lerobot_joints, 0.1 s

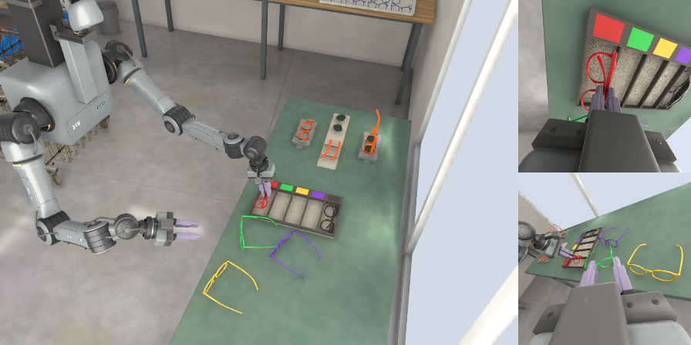R joints 18 17 10 102 -62 -27 57, 631 -213 184, 77 55 -32, 47 -83 -31, 30. L joints 54 -8 -10 46 13 -88 100, 729 135 73, 22 2 -97, 96 18 22, 9. Torso joints 371. Base. Camera 1146 -920 1262, -28 66 -69, 91 41 2
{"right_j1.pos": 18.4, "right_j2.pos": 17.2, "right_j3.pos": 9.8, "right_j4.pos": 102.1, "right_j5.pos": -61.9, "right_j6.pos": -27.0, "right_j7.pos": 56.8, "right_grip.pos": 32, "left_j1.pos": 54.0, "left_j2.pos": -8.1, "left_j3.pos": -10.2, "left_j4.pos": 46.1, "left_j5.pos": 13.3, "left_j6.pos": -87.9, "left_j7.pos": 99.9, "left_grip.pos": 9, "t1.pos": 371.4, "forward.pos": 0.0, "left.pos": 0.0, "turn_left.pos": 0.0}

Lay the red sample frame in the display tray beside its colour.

{"right_j1.pos": 18.4, "right_j2.pos": 17.2, "right_j3.pos": 9.8, "right_j4.pos": 102.1, "right_j5.pos": -61.9, "right_j6.pos": -27.0, "right_j7.pos": 56.8, "right_grip.pos": 32, "left_j1.pos": 53.9, "left_j2.pos": -8.1, "left_j3.pos": -10.0, "left_j4.pos": 45.4, "left_j5.pos": 13.2, "left_j6.pos": -87.1, "left_j7.pos": 99.8, "left_grip.pos": 7, "t1.pos": 371.3, "forward.pos": 0.0, "left.pos": 0.0, "turn_left.pos": 0.0}
